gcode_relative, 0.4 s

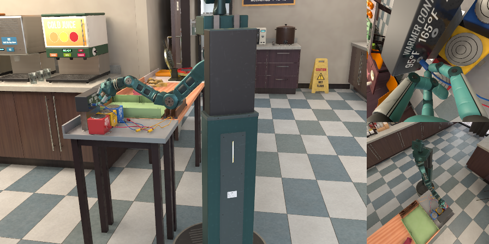R 449 585 159, 26 61 -75, -30 -68 -67, 16, tips 0 28 104, 9 5 150, -9 5 150. Base. Camera -1538 507 645, 93 -20 -30, -21 -98 -2

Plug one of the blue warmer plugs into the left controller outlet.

G91 G1 X1.7 Y3.8 Z-0.1 A0.0 B0.0 C0.0 S1.4
M100 (base) -0.1 0.0 0.0
